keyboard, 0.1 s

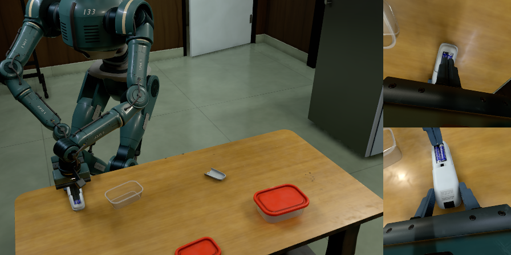R -451 868 1102, 27 70 -65, -92 0 -38, 49. L -410 838 1005, -6 99 13, -92 0 -39, 0. Base. Camera 1385, -1 50 87, 100 2 0

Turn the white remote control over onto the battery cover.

R> x10 L> r1 z5
